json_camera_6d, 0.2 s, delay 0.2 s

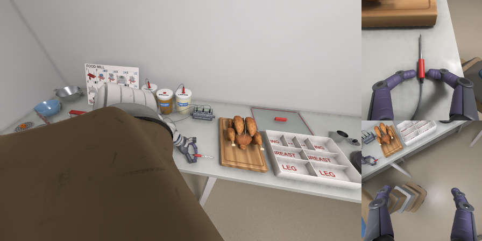R 366 338 -11, 19 25 95, 78 55 -30, 126, tips 0 -74 146, 0 74 147. L 88 193 719, 64 61 47, -14 70 -70, 21, tips 0 19 130, 0 -19 131. Base. Head 67 45. Camera 646, 0 -71 -70
{"right": {"position": [0.366, 0.338, -0.011], "rotation": [0.602, -0.793, 0.094, 0.777, 0.554, -0.300], "gripper": 0.126, "thumb": [0.000, -0.074, 0.146], "index": [0.000, 0.074, 0.147]}, "left": {"position": [0.088, 0.193, 0.719], "rotation": [0.755, -0.383, -0.531, -0.143, 0.695, -0.704], "gripper": 0.021, "thumb": [0.000, 0.019, 0.130], "index": [0.000, -0.019, 0.131]}, "base": [0.000, 0.000, 0.000], "head": [1.172, 0.780]}

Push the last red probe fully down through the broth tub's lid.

{"right": {"position": [0.365, 0.338, -0.011], "rotation": [0.602, -0.793, 0.095, 0.776, 0.554, -0.300], "gripper": 0.126, "thumb": [0.000, -0.074, 0.146], "index": [0.000, 0.074, 0.147]}, "left": {"position": [0.088, 0.193, 0.718], "rotation": [0.755, -0.384, -0.531, -0.142, 0.696, -0.704], "gripper": 0.009, "thumb": [0.000, 0.013, 0.130], "index": [0.000, -0.013, 0.131]}, "base": [0.000, 0.000, 0.000], "head": [1.170, 0.779]}
